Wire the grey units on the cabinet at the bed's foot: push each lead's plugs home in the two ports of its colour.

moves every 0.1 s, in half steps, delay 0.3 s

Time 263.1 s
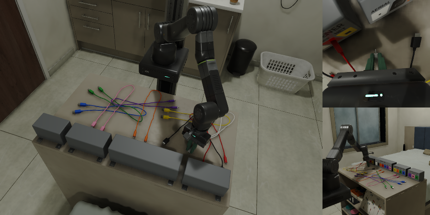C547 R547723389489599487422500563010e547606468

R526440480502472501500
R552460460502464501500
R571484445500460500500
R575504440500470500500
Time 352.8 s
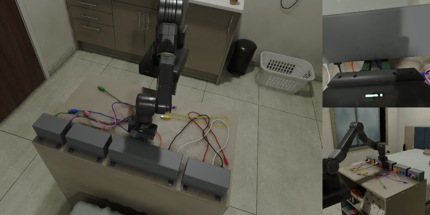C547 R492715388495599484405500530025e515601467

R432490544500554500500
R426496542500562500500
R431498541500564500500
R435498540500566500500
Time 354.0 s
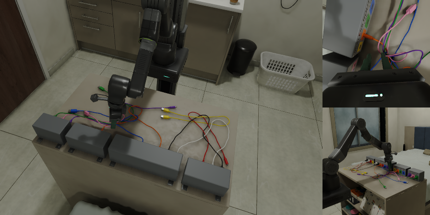C547 R458708411483599499491500600029e500593477

R439498535500564500500
R436498538500566500500
R433502542500566500500
R430504543502562501500
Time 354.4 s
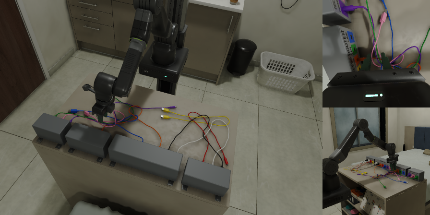C547 R445708419485599507541500591029e493594477

R437508539501550502500
R450510532499536502500
R469506523500520500500
R484504512500510500500
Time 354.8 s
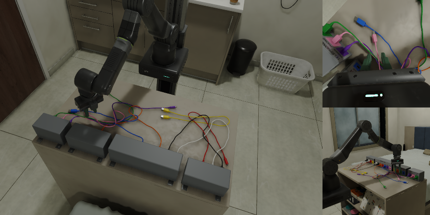C547 R430708427490598514580499560029e483597478

hold
hold
hold
hold
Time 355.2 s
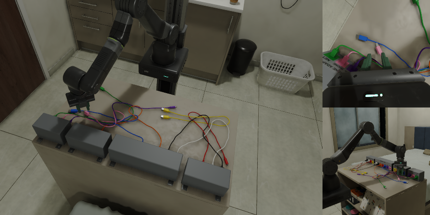C547 R421710432493598516590500544029e477600479

hold
hold
hold
R504498501
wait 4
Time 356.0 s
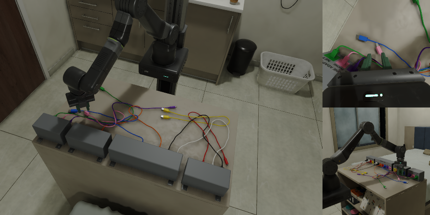C547 R422710432492598516590500544029e477600479

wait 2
R503508511486480492497
R505516520470460481500
R505520520465454476500
R505526512470456475500
R505528505483472485500
R504524501
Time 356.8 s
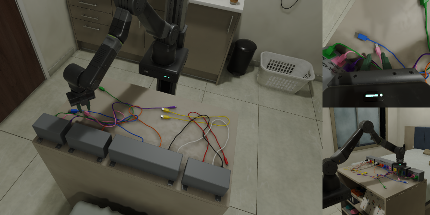C547 R422712434498600504582499557029e475597483

R504520499498498499500
R504514499498500499474
R504506501
R502502501
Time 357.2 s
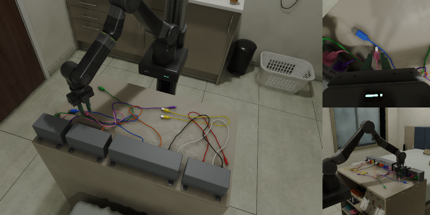C547 R423718436510599491568500573026e470598485

hold
hold
hold
R501498502502498501500
R500492506501494502500
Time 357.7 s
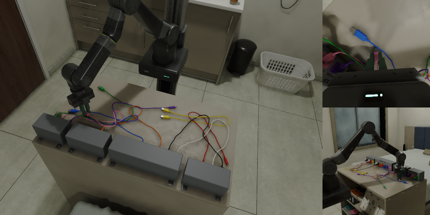C547 R423720435510599490568500573012e469599485

R497488512503490505500
R495486517505486505500
R493488519507482506500
R492490521506480508500
R492492523505478512500
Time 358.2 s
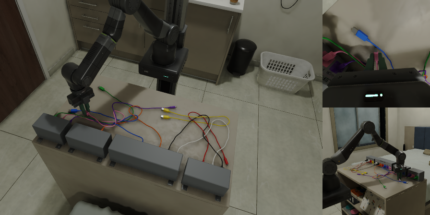C547 R422719436509599492565500576012e470598485

R491492525500476515500
R489492526495476517500
R489492526488478520500
R489496526484478520500
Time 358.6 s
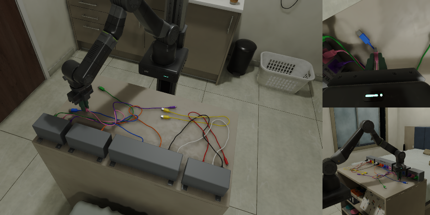C547 R420717441503600497552501585012e471596487

R489496526480478521500
R487498523476480520500
R490500522474480518500
R492502521470480517500
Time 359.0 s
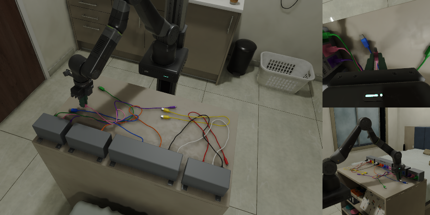C547 R418716446490599489535514592012e473591492

R492502521469482514500
R493500519472486511500
R494502513475488510500
R498502508473490507500
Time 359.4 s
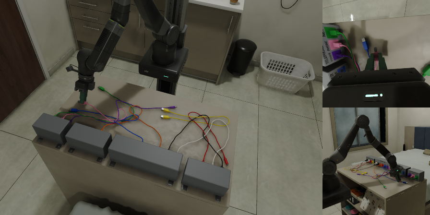C547 R415717451480592467517537591012e473586498

R501502502472494503500
R502500499471498500500
R501500498471498500500
R501500498473498501500
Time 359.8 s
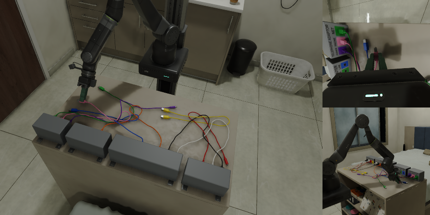C547 R414718454477581447506556583012e466586506

R501500496477500502500
R501498496481500501510
R501496498489498501509
hold
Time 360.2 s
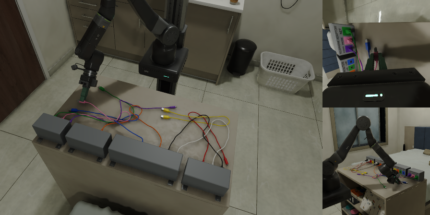C547 R414718454477569432505571570012e456589512

hold
hold
hold
hold
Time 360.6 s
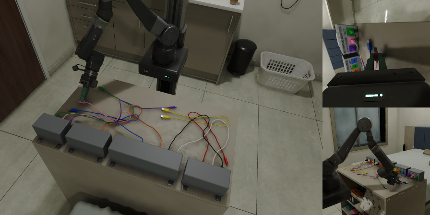C547 R413718453476563426504576564012e453592514

hold
hold
hold
R509488511
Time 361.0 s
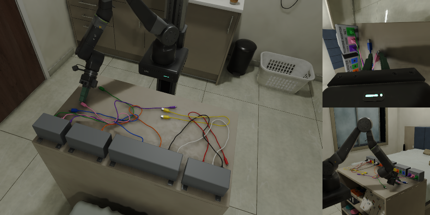C547 R413718453476563426504577564021e452592514

R516476519502500499500
R517478513518502497500
R518488503533502494508
R511490497536502496500
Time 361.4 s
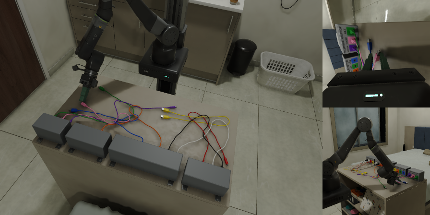C547 R414718454476563426504577564021e453591515

R507490498532504496500
R505492497530504498500
R505494495532504498500
R506492493532504498500
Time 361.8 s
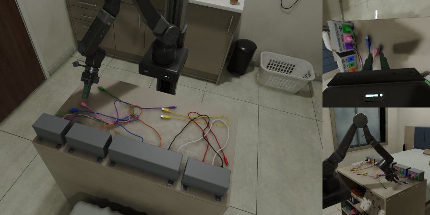C547 R417714456479577440507563578021e465584511

R508492494534504497500
R507492496538504496500
R509492496540506497500
R509492496540506497500
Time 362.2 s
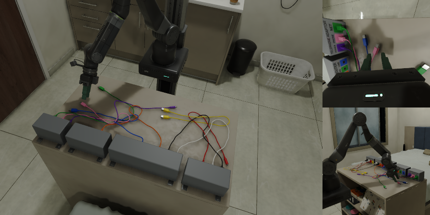C547 R418713455480589460510543590029e474582504

R509490496536504497500
R509490498527504499500
R506494500516502500500
hold
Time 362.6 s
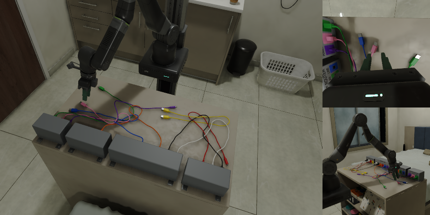C547 R420712454482598489515514598029e478584497

hold
hold
hold
hold
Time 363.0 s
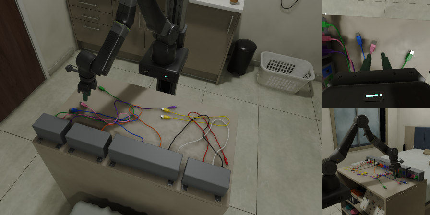C547 R421710453482598503516500599029e479586494

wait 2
R493500494500524500500
R485504486500548500500
R483514485500554500500
R486522492500550500500
R490528499498530499500
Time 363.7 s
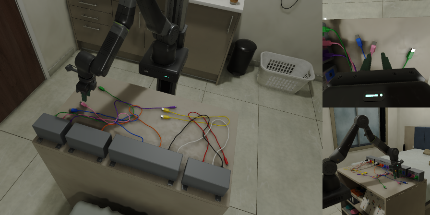C547 R419711452483598505529500596029e479587493

R493532502
R496530505
R498522506500500500500
R499516504
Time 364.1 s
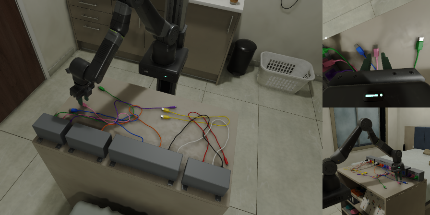C547 R416716450486599509555500583029e475593488

R499512502500500500471
hold
hold
hold
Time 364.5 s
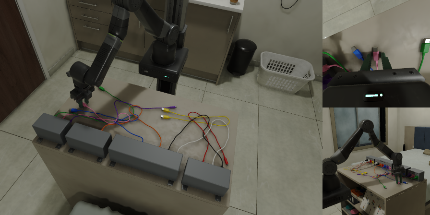C547 R416721451486599509555500583029e472596486

hold
hold
R502472501499494502500
R504446499499488502500
R517434490498480501500
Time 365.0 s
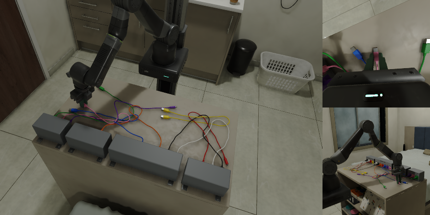C547 R415722451486599510555500583014e472596486

R531442477496468501500
R545462465493460502500
R556484455493456502500
R561496452494452500500
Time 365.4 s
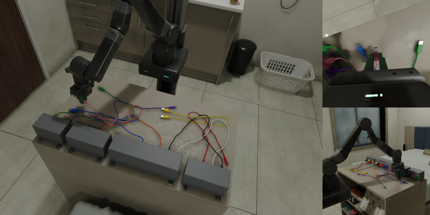C547 R417713450484598507547501588014e476591490

R563500453492448500500
R561498450490444499500
R561498452490442497500
R561500452491442495500
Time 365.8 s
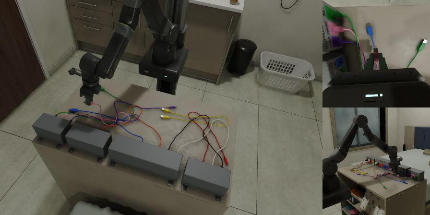C547 R428708440482598497515506599014e484586491

R561498452491442495500
R563498451493440496500
R563498453493440496500
R561500452493444494500
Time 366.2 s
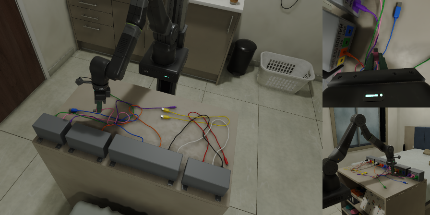C547 R442708429488598483472513595014e490585490

R561500452494446492500
R563498453496448493500
R561498452495452495500
R559504452495458495500
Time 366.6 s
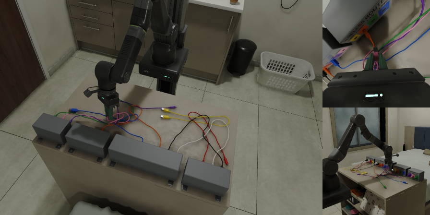C547 R455708418501597475434519573014e493586487

R554510453498464493500
R541522457499474496500
R524530465499484498500
R510524480
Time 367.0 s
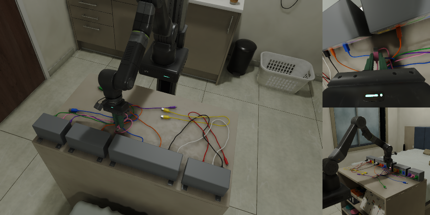C547 R469709407515596475413525544014e496590481

R502514492
R501504498
R500500500
hold
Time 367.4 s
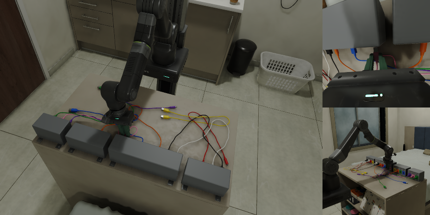C547 R475714399520595478409527531014e496596474

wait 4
R499498502
hold
hold
hold
R499498504503498518500
